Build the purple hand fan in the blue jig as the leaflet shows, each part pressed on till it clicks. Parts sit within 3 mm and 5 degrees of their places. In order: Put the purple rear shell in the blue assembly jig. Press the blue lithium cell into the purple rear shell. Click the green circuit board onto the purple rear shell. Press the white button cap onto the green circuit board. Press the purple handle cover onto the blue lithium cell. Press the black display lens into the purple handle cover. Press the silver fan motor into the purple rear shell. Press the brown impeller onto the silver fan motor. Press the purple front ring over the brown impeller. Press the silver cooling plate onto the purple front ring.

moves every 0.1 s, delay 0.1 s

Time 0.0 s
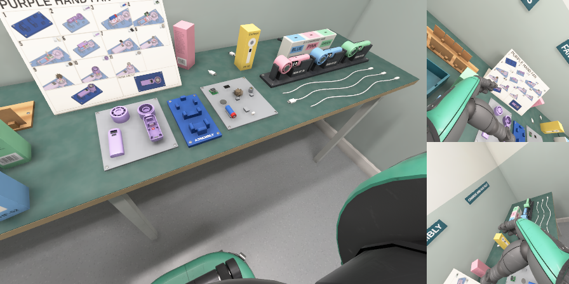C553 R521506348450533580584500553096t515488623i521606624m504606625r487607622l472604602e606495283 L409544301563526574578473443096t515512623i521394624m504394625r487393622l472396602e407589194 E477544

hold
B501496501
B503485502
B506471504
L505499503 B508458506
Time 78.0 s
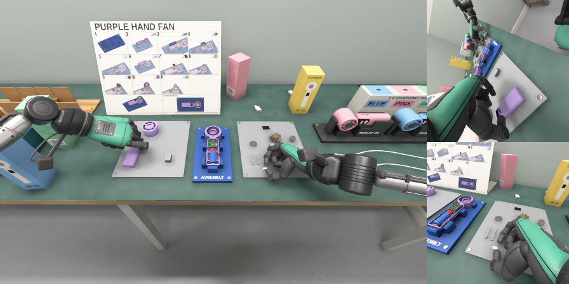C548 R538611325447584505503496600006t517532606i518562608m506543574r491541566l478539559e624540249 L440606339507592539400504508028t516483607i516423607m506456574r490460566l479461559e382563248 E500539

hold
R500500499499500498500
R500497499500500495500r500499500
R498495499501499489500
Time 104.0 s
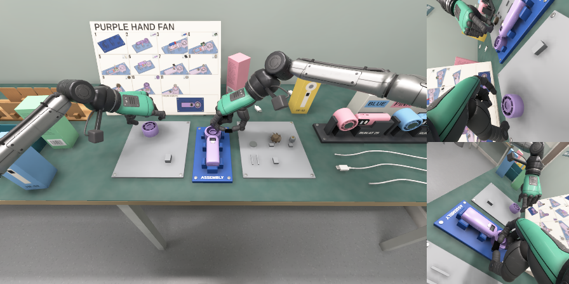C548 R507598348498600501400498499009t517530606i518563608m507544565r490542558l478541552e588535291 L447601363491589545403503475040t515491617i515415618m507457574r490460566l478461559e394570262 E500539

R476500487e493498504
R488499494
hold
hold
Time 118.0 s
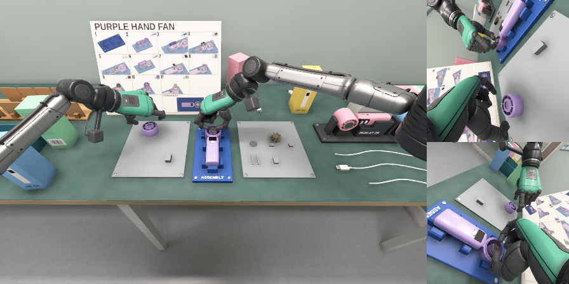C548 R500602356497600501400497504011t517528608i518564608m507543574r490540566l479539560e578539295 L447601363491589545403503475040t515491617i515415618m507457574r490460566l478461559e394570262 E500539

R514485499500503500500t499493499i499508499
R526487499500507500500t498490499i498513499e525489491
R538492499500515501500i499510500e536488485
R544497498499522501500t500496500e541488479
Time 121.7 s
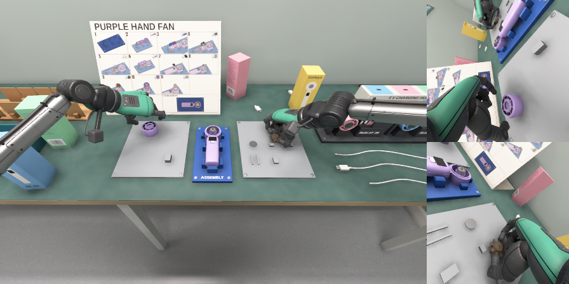C548 R551610355500600504451496587019t517522607i517570608m507543567r490540559l479540554e612528271 L447601363491589545403503475040t515491617i515415618m507457574r490460566l478461559e394570262 E500539

R496470500
R479471500499497499500
R461479500499493499500m500501498r500501499l500501499
R449489501500487500500e478492523
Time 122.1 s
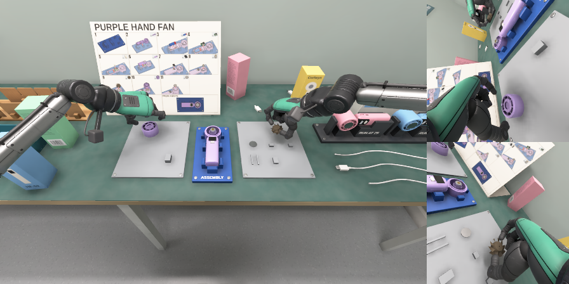C548 R545599355500600504448497586019t517522607i517570608m507543564r490541558l478541552e609523274 L447601363491589545403503475040t515491617i515415618m507457574r490460566l478461559e393570263 E500539

R445497501500481500500
R445499501500477500500m500501499r500501499l500500499
R446500500500476500500
R447499501500481500500
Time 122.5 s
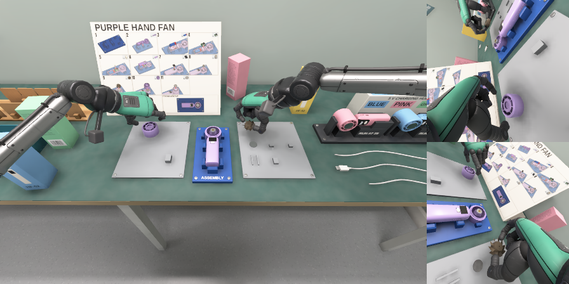C548 R522597355500600503426498567020t517522607i517570608m507545563r490542556l478542551e597525285 L447602363491589545403503475040t515491617i515415618m507457574r490460566l478461559e394570262 E500539

R451500501500486501500e468506521
R461500500500492501500
R474499500500497500500
R487498500
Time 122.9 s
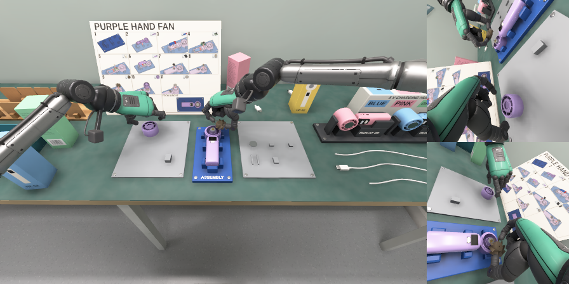C548 R502597355499600502415498553020t517522607i517570608m507545562r490542556l478541551e586526292 L447601363491589545403503475040t515491617i515415618m507457574r490460566l478461559e394569262 E500539

hold
hold
hold
R500507501
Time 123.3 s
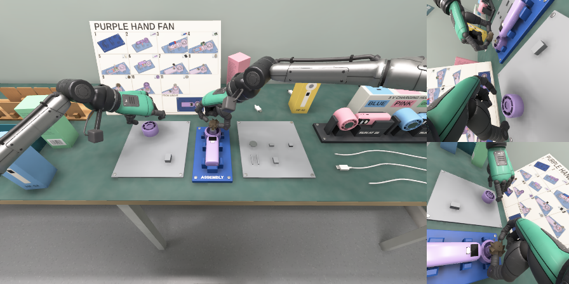C548 R500597356499600502415498553020t517522607i517570608m507545562r490542556l478541551e585526292 L447601363491589545403503475040t515491617i515415618m507457574r490460566l478461559e394570262 E500539

R500514502
R500514502
R500509501
hold
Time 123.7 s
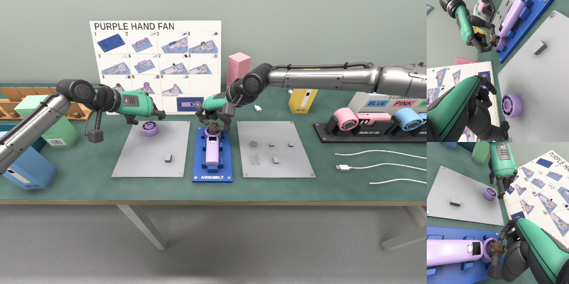C548 R500602356499600502415498553020t517522607i517570608m507545562r490542556l478541551e584529293 L447601363491589545403503475040t515491617i515415618m507457574r490460566l478461559e394570262 E500539

hold
hold
Rt500504499i500496499
R501499500t500501500i500498500
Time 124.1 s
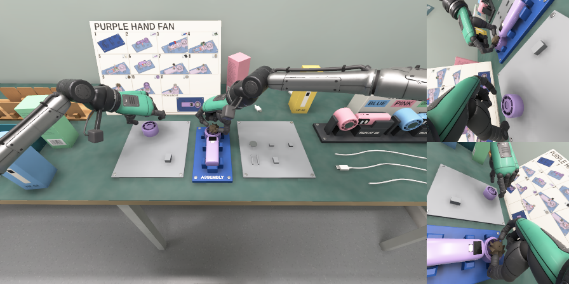C548 R500602356499600502415498553020t517522607i517570608m507545562r490542556l478541551e584529293 L447601363491589545403503475040t515491617i515415618m507457574r490460566l478461559e394570262 E500539

Rt500499500i500501500
R500499500t500498500
Rt500498500i500502500
Rt500497500i500503500
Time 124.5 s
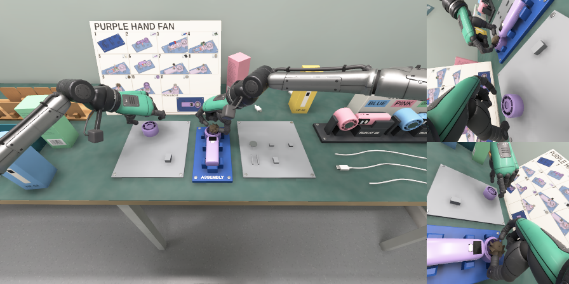C548 R501602356499600502415498553023t517520607i517571608m507545562r490542556l478541551e584529293 L447601363491589545403503475040t515491617i515415618m507457574r490460566l478461559e394570262 E500539

Ri500503500m500500501
Rt499499500m500499505r500498503l500499501
Ri499501500m500499506r500498506l501498505
R500499499m500500506l501499504
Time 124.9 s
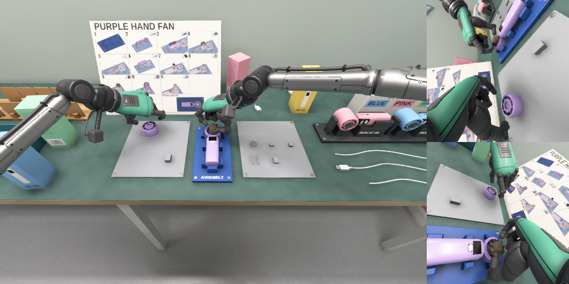C548 R500602356499600502415498553026t516518607i517574608m507544567r490541559l478540553e584529293 L447601363491589545403503475040t515491617i515415618m507457574r490460566l478461559e394570262 E500539

R501495499501499501500m500500506l501499503
R502490500t500503499i500497499m499499506r500500505l501499505
R502491500t501505500i501495500
R501495500t501504500i501495500m500500502l500500503
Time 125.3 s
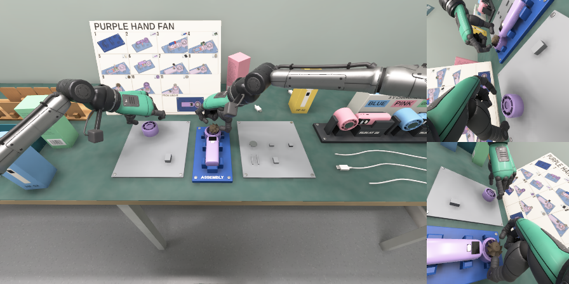C548 R501599356498600503415497552022t516521607i517572608m506543574r490540565l479539559e585528292 L447601363491589545403503475040t515491617i515415618m507457574r490460566l478461559e394570262 E500539

R500498500i501495500
Ri500495500
Rt500503500i500495500
Rt500503499i500495500
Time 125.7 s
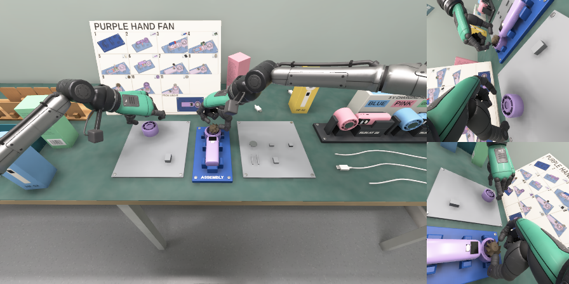C548 R501599356498600503415497552016t517524607i517566608m506544575r490540566l479539559e585528292 L447601363491589545403503475040t515491617i515415618m507457574r490460566l478461559e394570262 E500539

Rt501504500i501495500
Rt501504500i501495500
Rt500504500i500495500
Rt500504500i500496500
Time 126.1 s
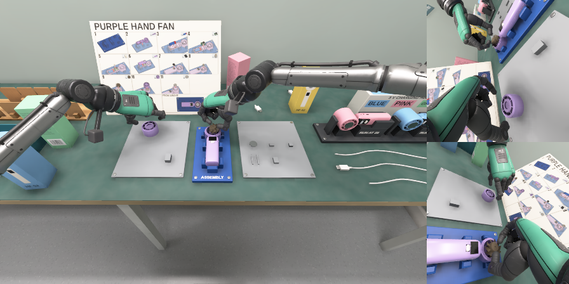C548 R501599356498600503415497552007t518529607i518559608m506544575r490540566l479539559e585528292 L447601363491589545403503475040t515491617i515415618m507457574r490460566l478461559e394570262 E500539

Rt500504500
Rt500504500
Rt500504500
Rt500504500
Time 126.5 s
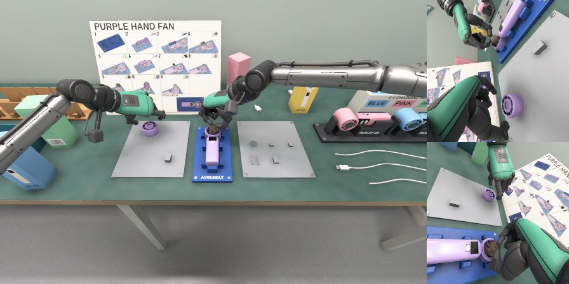C548 R501599356498600503415497552001t518534607i518557608m506544575r490540566l479539559e585528292 L447601363491589545403503475040t515491617i515415618m507457574r490460566l478461559e394570262 E500539

Rt500500499i500498499
Rt500504497i501493497m500500498r500500498l500500499
Rt500500499i500499499m499500500r499500500l501500500
Rt501506498i501496498m500500498r500500499l500500499
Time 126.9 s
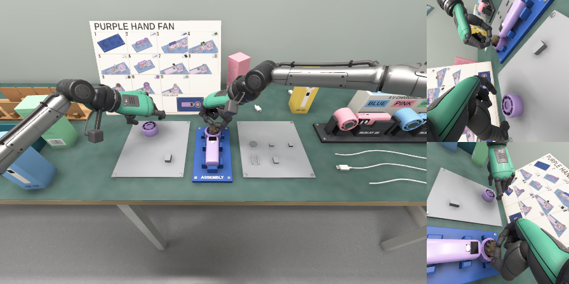C548 R501599356498600503415497552000t518537605i519553606m506544573r490540565l479539559e585528292 L447601363491589545403503475040t515491617i515415618m507457574r490460566l478461559e394570262 E500539

R500500499t500500502i499503502m500500501r500500501l500500501
R499503499
R499507499
R499510499t500499500
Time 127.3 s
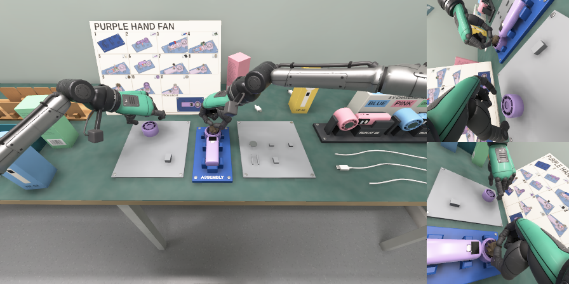C548 R501600356498600504415496552000t518538606i519555608m506544574r490540566l479539560e585529292 L447601363491589545403503475040t515491617i515415618m507457574r490460566l478461559e394570262 E500539

R500511499i500501500e498502501
R501515499i500502501e498504501
R501518500e496506502
R501517500t500502500i500498500m500500499r500500499l500500499
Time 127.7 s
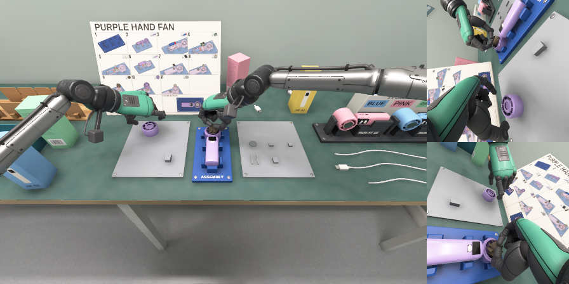C548 R500601357497600504415495552000t518537604i519556606m506544574r490540566l479539560e585529293 L447601363491589545403503475040t515491617i515415618m507457574r490460566l478461559e393570263 E500539

R501517499499500499500t501507498i501494498m500500497r500500497l501500498
Rt502513495i502489495l501500497
Rt502511496i502489496m500500497r500500497
R502513498i501491498m500500497r500500497l501500497 L500501501
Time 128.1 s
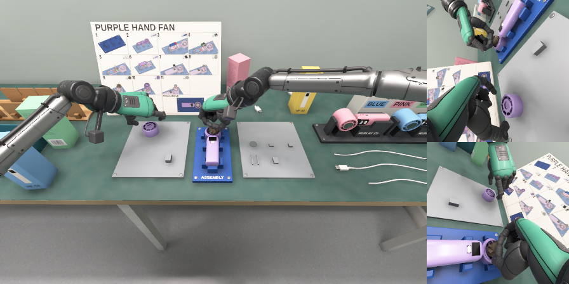C548 R500601357497600504415495552000t518541602i520553603m506544571r490540563l479539557e585529293 L447602363491589545403503475040t515491617i515415618m507457574r490460566l478461559e394570263 E500539

R502508498t501508498i501492499m500500497r500500497 L500507502
R502503498m500500497r500500497l500500498 L499515504499499500500
R502497498t501506498i499495499m500500497r500500497l500500498 L499518503
R505492498t501505498i499496499 L500516501t500498496i500503496
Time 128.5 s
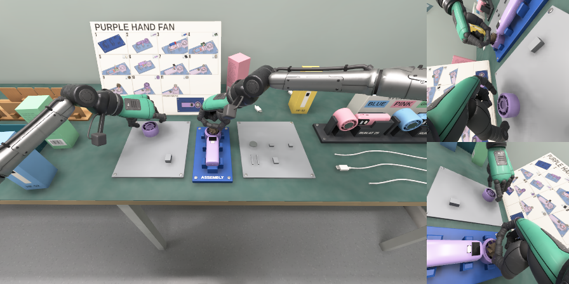C548 R500601356498600503415497552000t518542604i521552605m506544567r490540559l479539554e585529292 L447607364491589544403503474040t515491617i515415618m507457574r490460566l478461559e395571262 E500539

R517487497t501500500i499500500m500500501r500500501l501500500 L501510500t500495492i500505492
R531487494t500490502i498510502m500500505l500500503 L500505499i501505493
R544492493t499484503i497517502m500500506r500500506e533497480 Lt501496494i501504494
R551497492t499485502i497515502m500500506l500499503e536501476 Lt501496496i501504497
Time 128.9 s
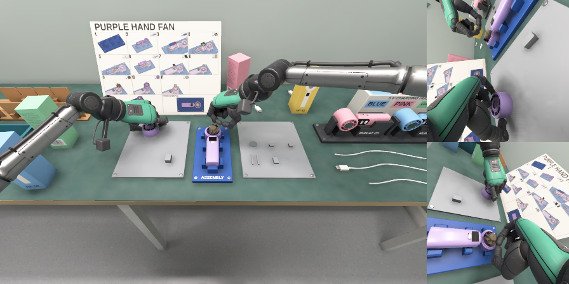C548 R512596354498600504415496552005t517533606i519561607m506544571r491540562l479539556e595527287 L447610364491589545403503474032t515486609i516421609m507457574r490460566l478461559e395572262 E500539

R554500491499499500500l500500502e535503473 Lt501495497i501504498
R553503491r500500502l500500502e532505472 Lt500498500i500501500
R550506492500499500500i500501500 Lt500495500i501506499m500500498r500500498l501500499
R544513492t500499500l500500502 Lt500490499i501511497m500500497r500500497l501500497
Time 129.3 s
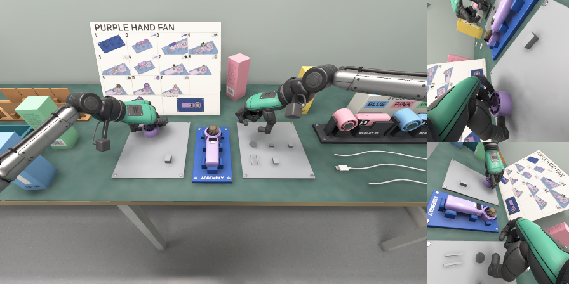C548 R535598350498600503414496551017t517524607i517570608m506544574r491540566l479539558e609530275 L447610364491589545403503474029t516484607i516422608m507457574r490460566l478461559e395572262 E500539

R530516496 Lt501488498i502512497m500500497r500500497
R515518498 Lt501486496i502513495m500500497r500500497l501500497
R505512500 Lm500500497r500500497
Li502513496m500500497r500500497l500500498
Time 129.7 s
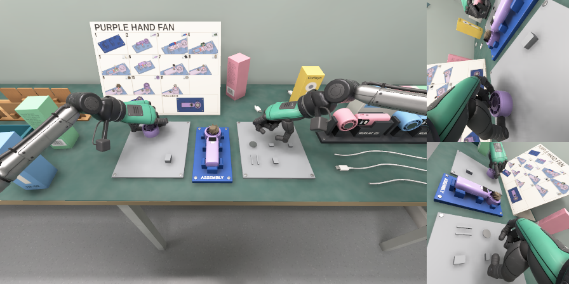C548 R544604349498600503414496551018t517524607i517570608m506544574r491540566l478539560e612533271 L447610364491589544403503474027t516482607i516424607m507456569r490460562l479461555e395572262 E500539

Lm500500497r500500497l500500498
hold
L500499500m500500497r500499497l500499498
L500496500
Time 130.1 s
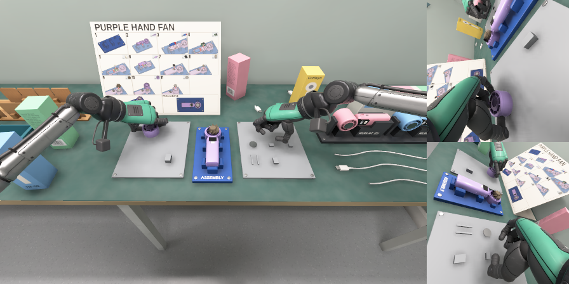C548 R544604349498600503414497551018t517524607i517570608m506544574r491540566l478539560e612533272 L447610364491589545403503474027t516482607i516424607m507456566r490460558l479460553e395572262 E500539

L500490500
L500482500m500499498r500499499l500499499
L502476499
L513472498
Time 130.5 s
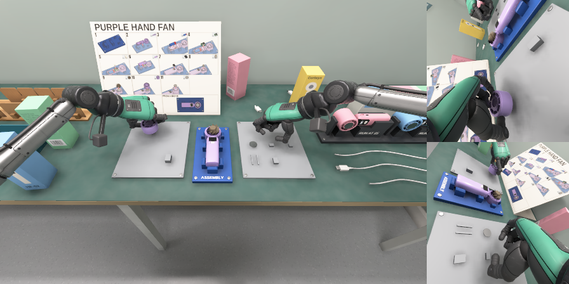C548 R544604349498600503414497551018t517524607i517570608m506544574r491540566l478539560e612533272 L447603364491589545403503474027t516482607i516424607m507456563r490458557l478459551e394570263 E500539

L526472496r500499499
L538481494
L546493493500499500500
L550499493500498500500
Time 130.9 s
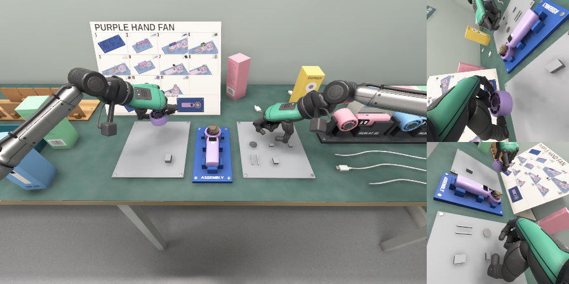C548 R544604349498600503414497551018t517524607i517570608m506544574r491540566l478539560e612533272 L462595362491589544404503474027t516482607i516424607m507455563r490458556l478459551e399570268 E500539

L550500493
L550499493500498499500
L549500493
L547499493500499500500
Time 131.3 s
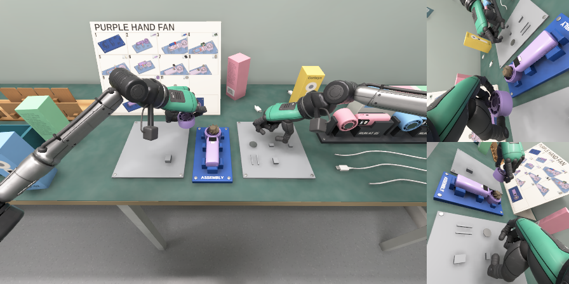C548 R544604349498600503414497551018t517524607i517570608m506544574r491540566l478539560e612533272 L484595359490589544404504471027t516482607i516424607m507455563r490458556l478459551e409574274 E500539

L542500493
L533500495
L522500497
L510499498
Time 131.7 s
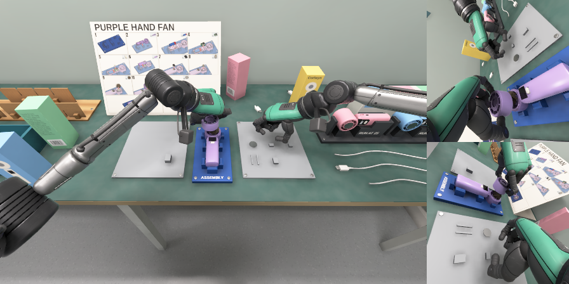C548 R544604349498600503414497551018t517524607i517570608m506544574r491540566l478539560e612533272 L498595357489589544404503471027t516482607i516424607m507455563r490458556l478459551e418575278 E500539

L503500499
hold
hold
L498505500499499499500
L497510501497498499500
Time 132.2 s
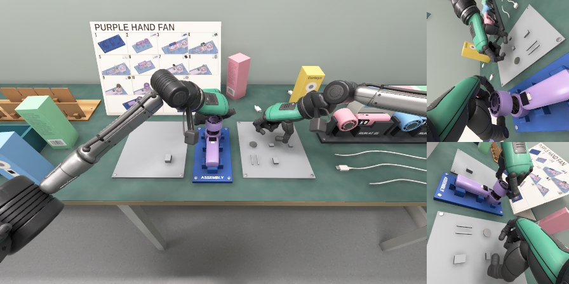C548 R544604349498600503414497551018t517524607i517570608m506544574r491540566l478539560e612533272 L499595357490589544404504471027t516482607i516424607m507455563r490458556l478459551e419576278 E500539

L498514501497499499500
L499514501498499500500
L500513500499500500500
L500511501
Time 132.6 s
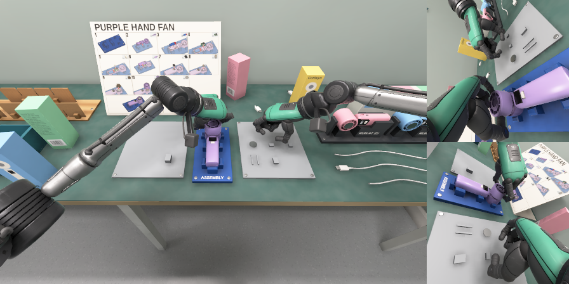C548 R544604349498600503414497551018t517524607i517570608m506544574r491540566l478539560e612533272 L498601357490591540405503469027t516482607i516424607m507455563r490458556l478459551e419577277 E500539

L499510501
L499513502
L499513502
R500501501
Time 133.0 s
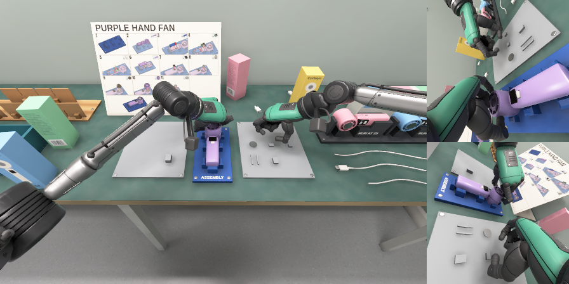C548 R544604350498600503414496551018t517524607i517570608m506544574r491540566l478539560e612533272 L498603358491591541405504469027t514482606i516424607m507455563r490458556l478459551e420578278 E500539

hold
hold
L499504501t502491498i501510498
L499500501t501497500i501504500
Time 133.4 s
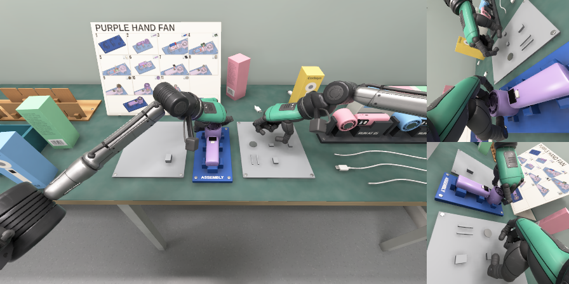C548 R544604349498600503414497551018t517524607i517570608m506544574r491540566l478539560e612533272 L498603358490591541405504469027t514482606i516423607m507455563r490458556l478459551e420578277 E500539

L500499501t500501500i500500501
Lt499501500i500499500
Lt499502500i499499501
Lt499502502i499498503
Lt498506507i499495509m500500502r500501501l500501501
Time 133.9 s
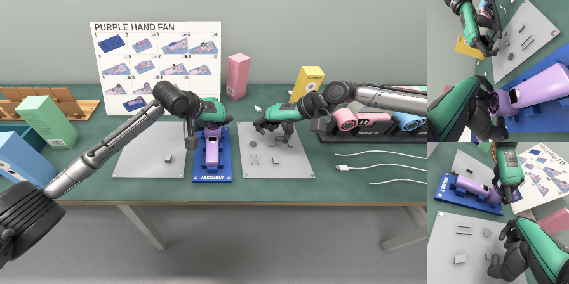C548 R544604349498600503414497551018t517524607i517570608m506544574r491540566l478539560e612533272 L498603357490591540405503469030t514484607i516421608m507455563r490458556l478459551e419577277 E500539

Lt499507508m500501506r500503503l500501504
Lt501504505i500497504m500502507r500502506l500501503
Lm500501507l501501506
Lm500500505r500500503l501501504
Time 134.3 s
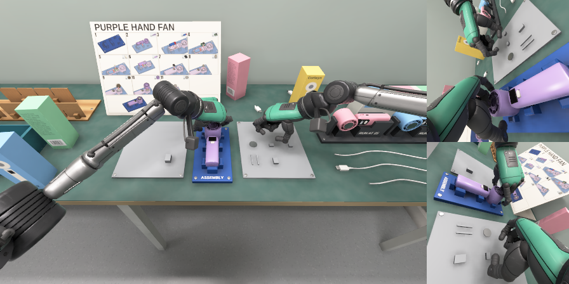C548 R544604349498600503414497551018t517524607i517570608m506544574r491540566l478539560e612533272 L498603357490591540405503469038t514490615i515416616m507457570r490460561l478460555e419577277 E500539

Lr500500502l501501504
Lm500499502r500500502
Lr500500502
R499500500 L499498500r500500502
R494501500 L499492500
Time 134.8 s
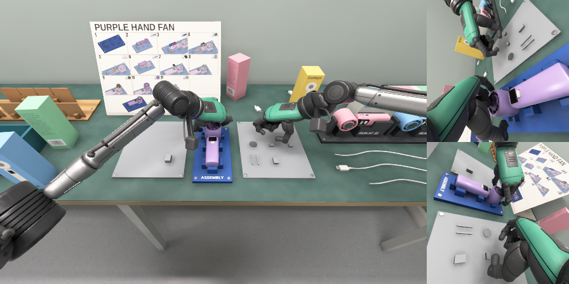C548 R544604349498600503414497551018t517524607i517570608m506544574r491540566l478539560e612533272 L498603357490591540405503469038t515490615i515416616m507456574r490460564l479461559e419577277 E500539

R488503500 L500484500
R482505499 L500481500
R478506499e490497512 L499479499r500500501
R480505500 L493474496
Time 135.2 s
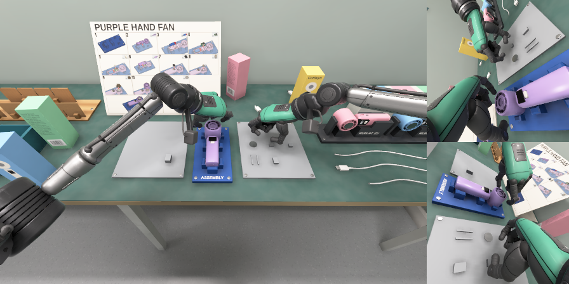C548 R538606349498600503414497551018t517524607i517570608m506544574r491540566l478539560e609533275 L498596357490591540405503469038t515490615i515416616m507456574r490460565l479461559e419575279 E500539

R485503500 L483470492e484489501
R492501499 L468476484500499500500
L456487477
L450495474499499500500
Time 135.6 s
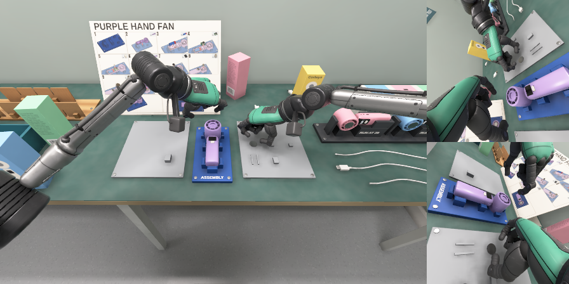C548 R532607349498600503414497551018t517524607i517570608m506544574r491540566l478539560e607532277 L488586352490591541405504468038t515490615i515416616m507456574r490460566l479461559e408572275 E500539

R500499500 L449497475499499500500
L451498475499499500500
L455498477499499500500
L464499482
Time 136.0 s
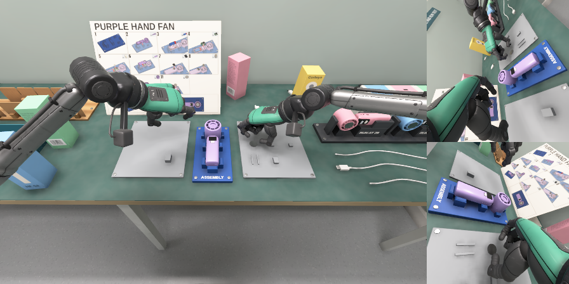C548 R533607349498600503414497551018t517524607i517570608m506544574r491540566l478539560e607532277 L467584342490591540406504467038t515490615i515416616m507456574r490460566l479461559e391568260 E500539

L475500487
L488500494
L496500498
hold
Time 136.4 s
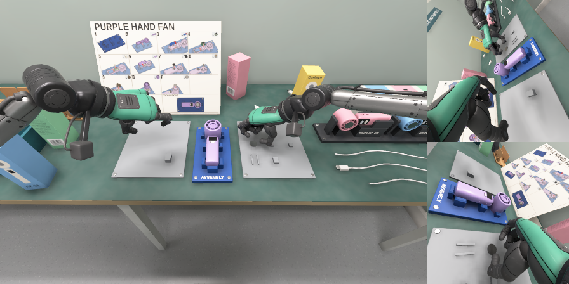C548 R533607349498600503414497551018t517524607i517570608m506544574r491540566l478539560e607532277 L458584337490591540406504467038t515490615i515416616m507456574r490460566l479461559e385565254 E500539

hold
R500504500 L500500500
R500509500
R500512500
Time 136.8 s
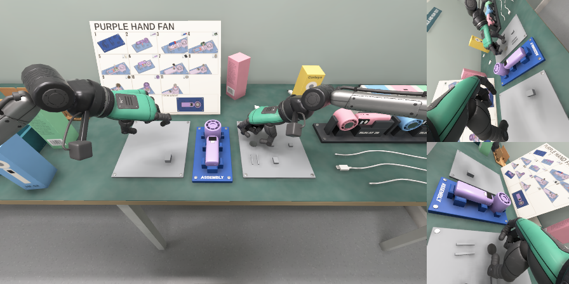C548 R533608349498600503414497551018t517524607i517570608m506544574r491540566l478539560e607533278 L458584337489591539406504466038t515490615i515416616m507456574r490460566l479461559e385565254 E500539

R500511499t500503500i500497500
R500508499t501505500i501495500
R500504500i501495500
R499501500499500500500t500503500i500495500
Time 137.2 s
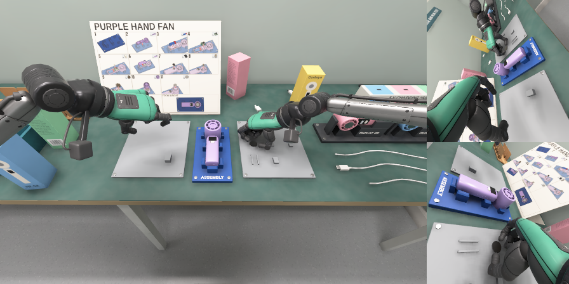C548 R533612349498600503414497551013t518527607i518566608m506544574r491540566l478539560e606535278 L458584337489591539406504466038t515490615i515416616m507456574r490460566l479461559e385565254 E500539

Ri500495500
Rt499497500i500499500
Rt500500498i500498498m500500499r499501499l500501499
Rt501502498i501497498m500500497r500500497l501500497
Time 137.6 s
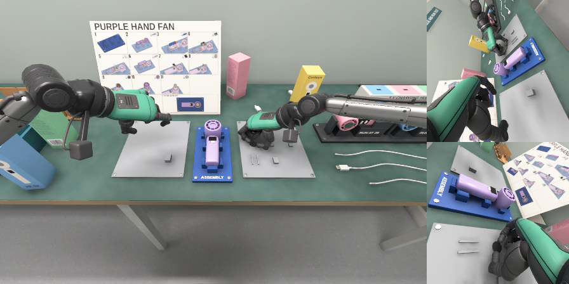C548 R532612349498600502414497551011t517528607i518563608m506544574r491540566l478539560e606535278 L458584337489591539406504466038t515490615i515416616m507456574r490460566l479461559e385565254 E500539

Rt500503499r500500497l501500497
Rt500503500i500496499m500500497r500500497l501501497
Rm500500497r500500497l501500497
Rm500500497r500500497l500500498
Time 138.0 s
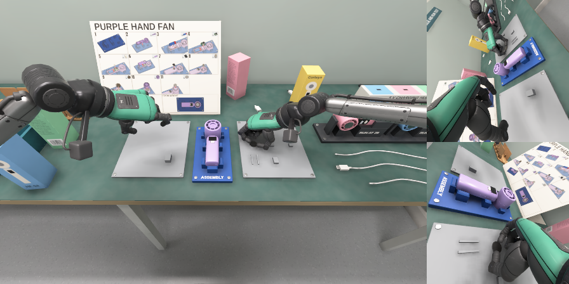C548 R532612349498600502414497551009t518529606i518563608m507544571r490540562l479540556e606535278 L458584337489591539406504466038t515490615i515416616m507456574r490460566l479461559e385565254 E500539

R500497500m500500497r500500497l500500498
R501491500
R500479500m500500497r500501498l500501498
R498470500e503486497
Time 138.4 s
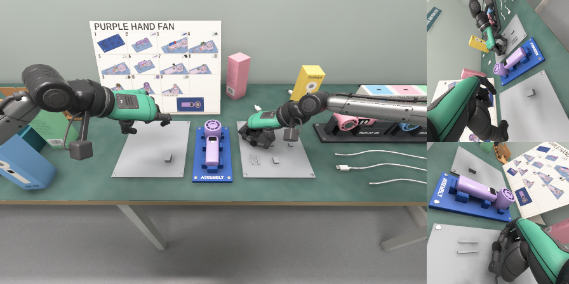C548 R533610349498600502414497551009t518529607i518563608m507544567r490540559l479540554e607533277 L458584337489591539406504466038t515490615i515416616m507456574r490460566l479461559e385565254 E500539

R488465502e497483503
R476467505i501496498m500501499r499502499l500501499e489484510
R462479508e478489519
R453491511e469493525
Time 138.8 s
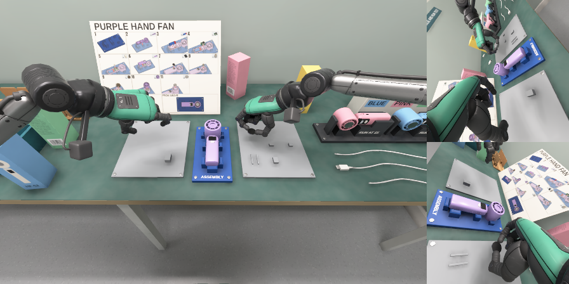C548 R525596351498600503414497551009t518529607i518563608m507544565r490542557l478541552e602527282 L458584337489591539406504466038t515490615i515416616m507456574r490460566l479461559e385565254 E500539

R450499511e464496526
R453500510500501500500
R463499508
R475500505
